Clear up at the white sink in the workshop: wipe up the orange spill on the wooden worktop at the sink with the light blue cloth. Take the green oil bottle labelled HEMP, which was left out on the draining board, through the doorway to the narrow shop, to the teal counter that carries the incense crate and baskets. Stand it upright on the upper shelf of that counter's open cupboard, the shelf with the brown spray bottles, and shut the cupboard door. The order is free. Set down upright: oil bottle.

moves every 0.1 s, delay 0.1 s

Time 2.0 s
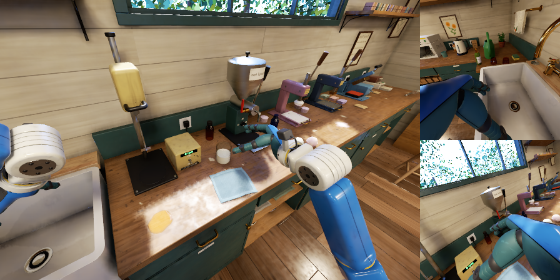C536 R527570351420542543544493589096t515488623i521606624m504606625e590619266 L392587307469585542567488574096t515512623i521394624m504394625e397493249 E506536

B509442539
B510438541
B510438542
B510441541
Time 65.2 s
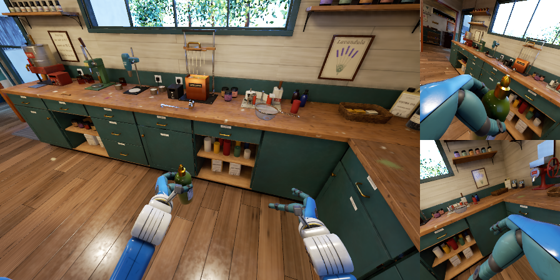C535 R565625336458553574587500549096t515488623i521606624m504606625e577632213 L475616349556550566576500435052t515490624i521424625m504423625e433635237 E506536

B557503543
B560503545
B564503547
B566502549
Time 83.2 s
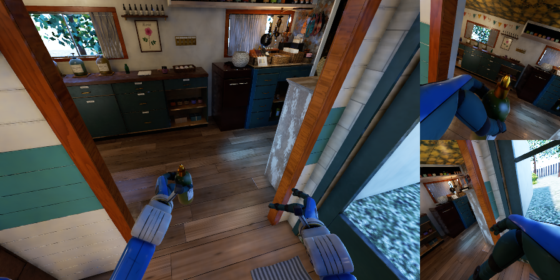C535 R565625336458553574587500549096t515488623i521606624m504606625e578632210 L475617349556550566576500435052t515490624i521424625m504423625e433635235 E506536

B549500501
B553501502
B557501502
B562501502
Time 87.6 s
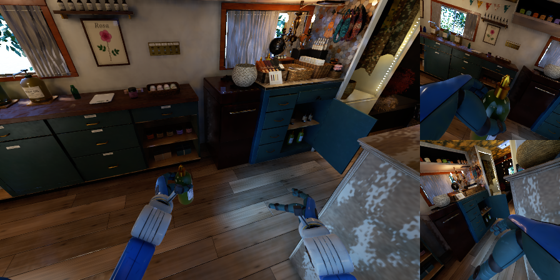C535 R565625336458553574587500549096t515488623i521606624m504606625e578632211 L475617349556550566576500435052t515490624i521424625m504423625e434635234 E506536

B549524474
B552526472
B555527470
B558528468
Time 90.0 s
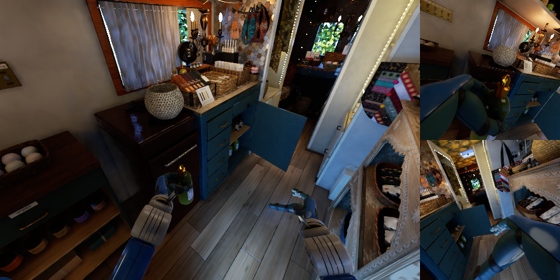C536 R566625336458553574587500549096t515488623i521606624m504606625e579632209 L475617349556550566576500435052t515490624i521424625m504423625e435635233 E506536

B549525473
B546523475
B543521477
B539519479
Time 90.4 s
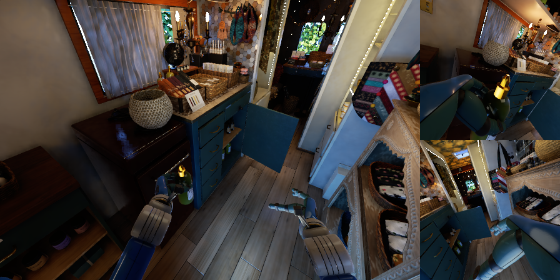C536 R566625336458553574587500549096t515488623i521606624m504606625e579632210 L475617349556550566576500435052t515490624i521424625m504423625e434635233 E506536

B534518481
B530516483
B526514486
B523511488
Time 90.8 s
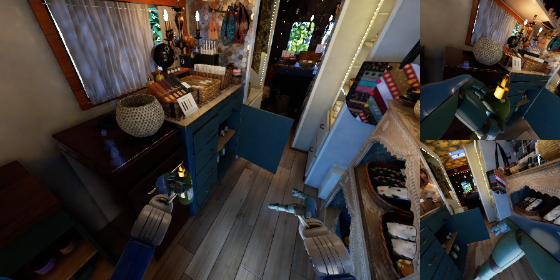C536 R566625336458553574587500549096t515488623i521606624m504606625e578632211 L475617349556550566576500435052t515490624i521424625m504423625e434635236 E506536

B519509490
B514507492
B509505495
B505503497
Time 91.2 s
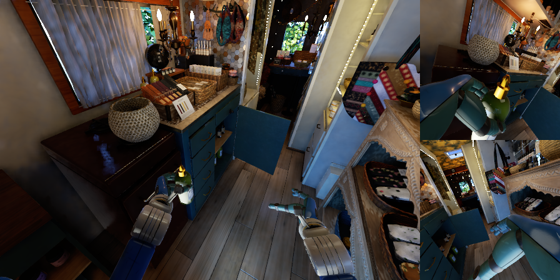C536 R566625336458553574587500549096t515488623i521606624m504606625e578632211 L475617348556550566576500435052t515490624i521424625m504423625e434635235 E506536

hold
hold
hold
hold
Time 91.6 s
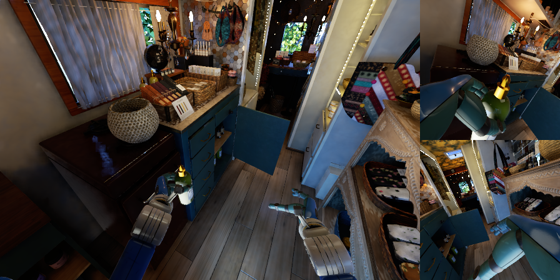C536 R565625336458553574587500549096t515488623i521606624m504606625e578632212 L475617349556550566576500435052t515490624i521424625m504423625e433635237 E506536

hold
hold
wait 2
B502499500
B507498500
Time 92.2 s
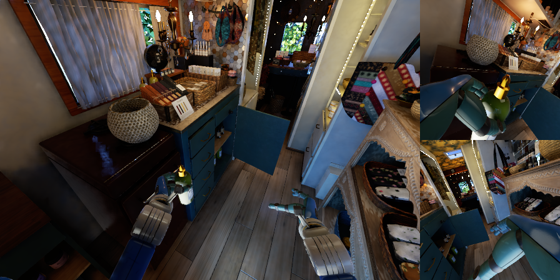C536 R565625336458553574587500549096t515488623i521606624m504606625e578632212 L475617349556550566576500435052t515490624i521424625m504423625e433635237 E506536

B512496500
B518494499
B523492499
B528491499
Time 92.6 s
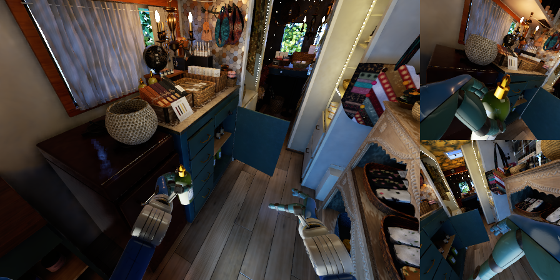C535 R566625336458553574587500549096t515488623i521606624m504606625e578632212 L475617349556550566576500435052t515490624i521424625m504423625e434635237 E506536

B532489499
B536488499
B541486499
B544485499
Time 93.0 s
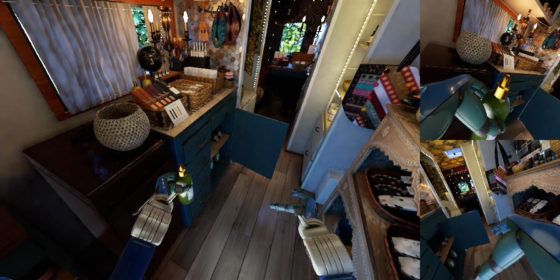C535 R566625336458553574587500549096t515488623i521606624m504606625e579632215 L475617349556550566576500435052t515490624i521424625m504423625e435635239 E506536

B548484499
B553483499
B556481498
B559480498
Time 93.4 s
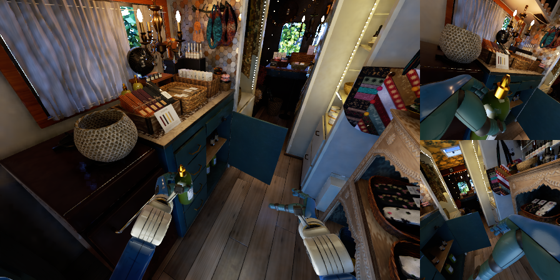C535 R566625336458553574587500549096t515488623i521606624m504606625e579632215 L475617349556550566576500435052t515490624i521424625m504423625e435635240 E506536

B562479498
B566478498
B568477498
B568477499
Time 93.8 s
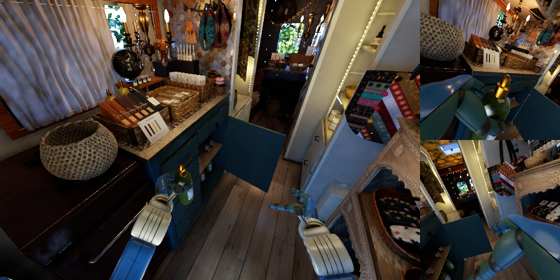C536 R566625336458553574587500549096t515488623i521606624m504606625e578632212 L475617349556550566576500435052t515490624i521424625m504423625e433635237 E506536

B570477498
B571476498
B572475498
B573475498
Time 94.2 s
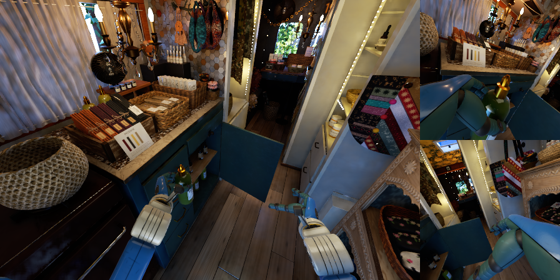C536 R566625336458553574587500549096t515488623i521606624m504606625e578632212 L475617349556550566576500435052t515490624i521424625m504423625e434635237 E506536

B574476498
B573476498
B572476498
B571476498
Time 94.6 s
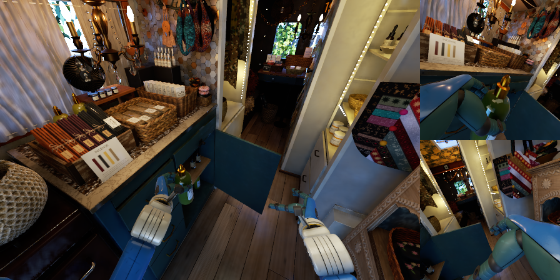C536 R565625336458553574587500549096t515488623i521606624m504606625e579632215 L475617349556550566576500435052t515490624i521424625m504423625e435635240 E506536

Lt504459490 B569476498
B568477498
B565478498
B564479498
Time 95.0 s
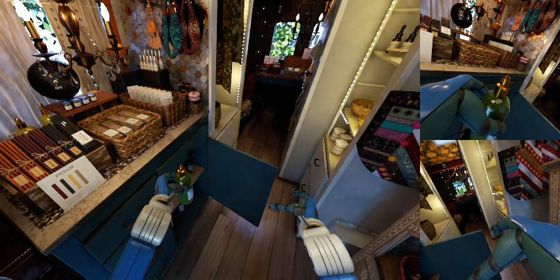C536 R565625336458553574587500549096t515488623i521606624m504606625e577632212 L475617349556550566576500435052t515490624i521424625m504423625e433635236 E506536

B560480499
B557481499
B554481498
B551482498
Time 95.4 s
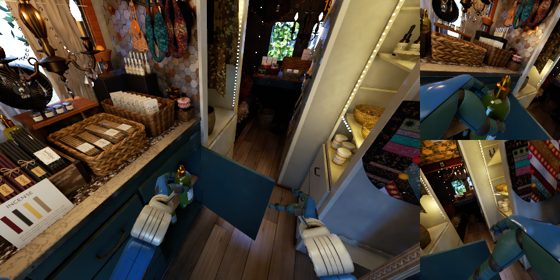C536 R565625336458553574587500549096t515488623i521606624m504606625e579632214 L475617349556550566576500435052t514490624i521424625m504423625e434635239 E506536

B547484499
B543486499
B538488499
B534489499
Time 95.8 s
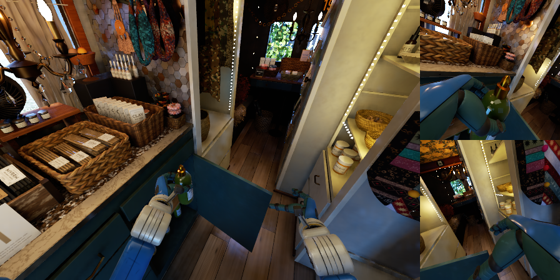C536 R565625336458553574587501549096t515488623i521606624m504606625e578632213 L475617348556550566576500435052t514490624i521424625m504423625e433635238 E506536

B529490499
B524492499
B520494500
B515495500
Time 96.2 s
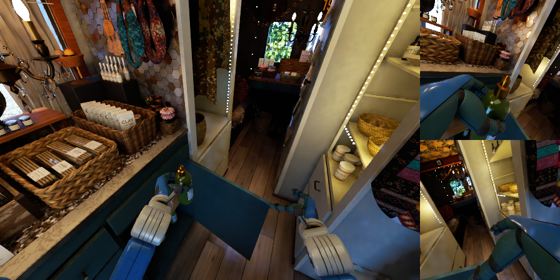C536 R565625336458553574587501549096t515488623i521606624m504606625e577632211 L475617349556550566576500435052t514490624i521424625m504423625e433635236 E506536

B509496500
hold
hold
hold
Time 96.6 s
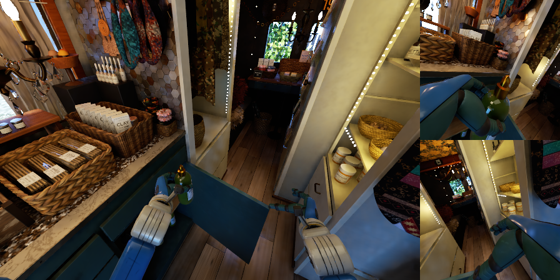C536 R565625336458553574587501549096t515488623i521606624m504606625e577632211 L475617348556550566576500435052t514490624i521424625m504423625e433635236 E506536

Lt506459490i498525494
hold
hold
hold
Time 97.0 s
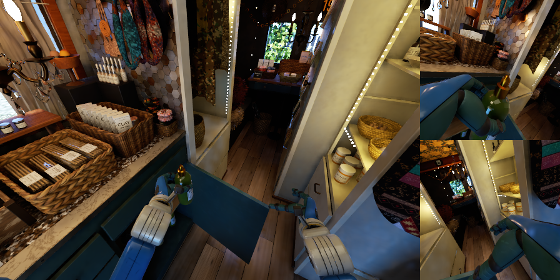C536 R565625336458553574587500549096t515488623i521606624m504606625e578632212 L475617349556550566576500435052t515490624i519424626m504423625e433635236 E506536

hold
hold
R500500498 L499499498
R500503499e500504500 L500502498e500504501
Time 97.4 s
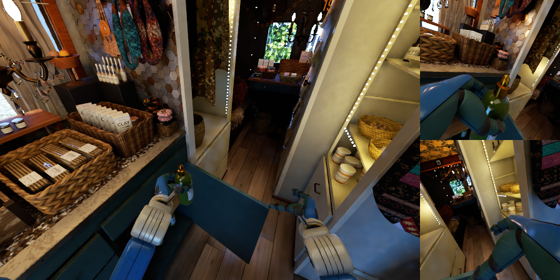C536 R565625336458553574587500549096t515488623i521606624m504606625e578632212 L475617349556550566576500435052t515490624i519424626m504423625e433635236 E506536

R500506499e500509501 L500505498e500509501
R500509499e500513502 L500508498e500513502
R500512498e500515501 L499511499e500515502
R500517498e500519500 L499515499t504459489i501526493e500519501
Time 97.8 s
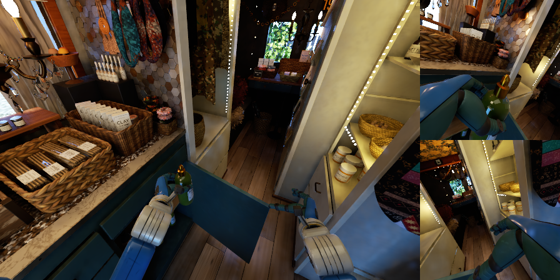C536 R566625336458553574587500549096t515488623i521606624m504606625e578633212 L475617349556550566576500435052t515490624i519424626m504423625e433636236 E506536

R499520498e500521500 L500519498e500522501
R500523499e500522500 L500522498e500522499
R500526499e499522498 L500524498e500522497
R500525499e499522499 L499523498e500522498
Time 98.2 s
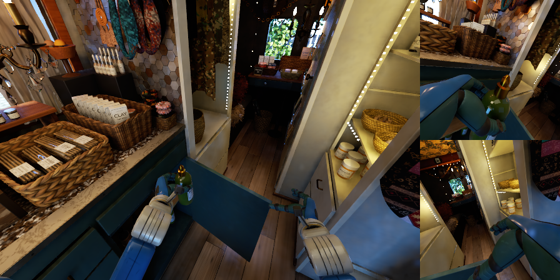C536 R565626336458553574587500549096t515488623i521606624m504606625e577633211 L475618349556550566576500435052t515490624i521424626m504423625e433636236 E506536

R499522498e499522500 L500521498e500522499
R500519499e500522501 L499519498e500522501
R500520499e500522501 L500519498e500522501
R500520499e500522501 L499519498e500522501
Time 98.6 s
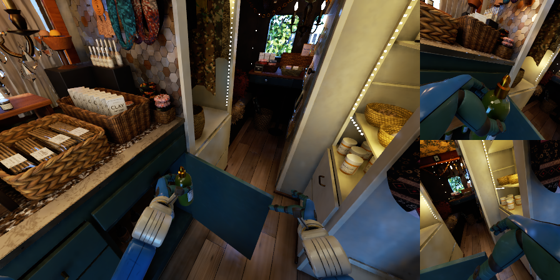C536 R565627336458553574587500549096t515488623i521606624m504606625e577632211 L475618349556550566576500435052t515490624i521424626m504423625e433635235 E506536

R500521498e500522500 L500520499e500522501
R500519498e500522500 L499518499e500522501
R500520499e500522500 L500518498e500522501
R500519499e500522501 L500518498e500522501
